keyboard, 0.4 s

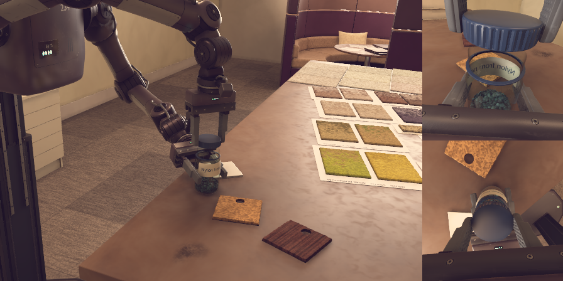R 12 384 989, 0 100 0, -90 0 -44, 59. L 22 475 974, 49 26 -83, -86 0 -51, 62. Camera 520, 2 37 93, 100 -5 0

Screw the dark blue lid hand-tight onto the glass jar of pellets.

R> d1 f6 x10 L> x10
